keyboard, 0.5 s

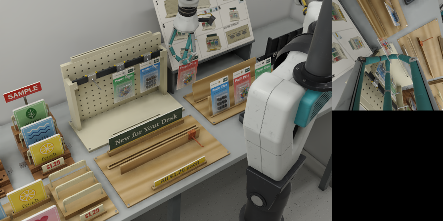R 61 817 1187, -3 99 12, -44 10 -89, 0, tips 0 -4 199, 7 5 199, -5 3 199. Base. Camera 1048, 0 66 75, 100 0 0

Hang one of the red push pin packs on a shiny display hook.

> a102 f5 s65
